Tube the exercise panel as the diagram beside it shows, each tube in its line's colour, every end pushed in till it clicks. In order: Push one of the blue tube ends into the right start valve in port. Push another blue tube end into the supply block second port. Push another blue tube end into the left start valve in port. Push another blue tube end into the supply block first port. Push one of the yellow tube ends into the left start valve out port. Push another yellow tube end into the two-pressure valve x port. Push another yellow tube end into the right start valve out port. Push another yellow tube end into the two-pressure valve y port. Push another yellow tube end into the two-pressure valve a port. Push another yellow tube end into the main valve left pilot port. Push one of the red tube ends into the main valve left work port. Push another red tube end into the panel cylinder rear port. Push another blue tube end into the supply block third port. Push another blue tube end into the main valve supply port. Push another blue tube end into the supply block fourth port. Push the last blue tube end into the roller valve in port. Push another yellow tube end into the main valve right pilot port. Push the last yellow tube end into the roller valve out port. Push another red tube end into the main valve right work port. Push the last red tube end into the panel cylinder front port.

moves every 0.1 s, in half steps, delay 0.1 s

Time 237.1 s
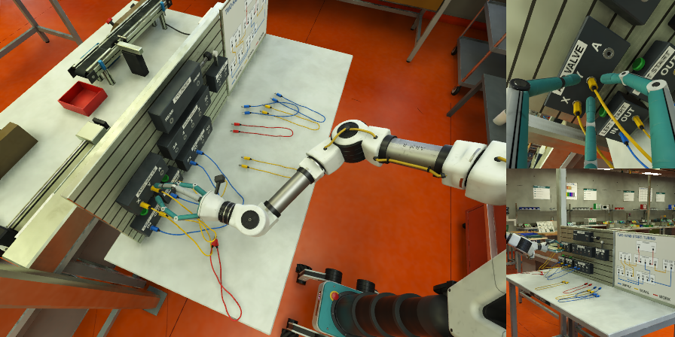C561 R436670326408514537513599495035t500476699i521512699m479512699e573646354

R633516518496496483500e589490576
R635536548493496477500e606478586
R624550574491494473500e614464589
R612560592490494470500e619454585
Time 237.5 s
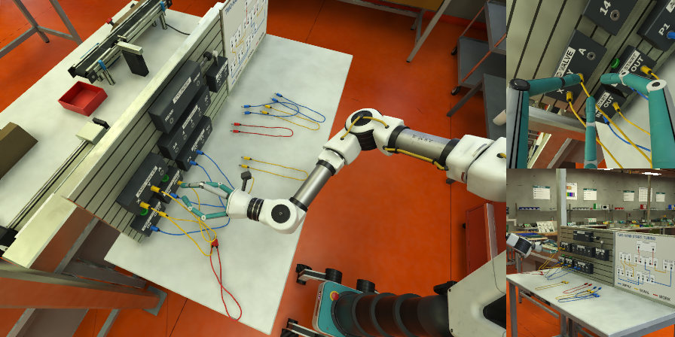C561 R456671328409522534521598493035t500476699i521512699m479512699e586645365

R604560601490492467500
R599560605491492466500
R598560607489492465500
R598562607489494465500
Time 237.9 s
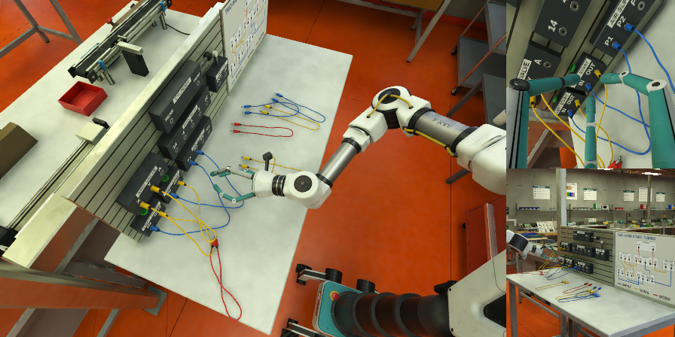C561 R475683345413540529538592488035t500476699i521512699m479512699e607637378

R596564606489494465500
R595570601490494467500
R585576590492494471500
R571580571493494477500
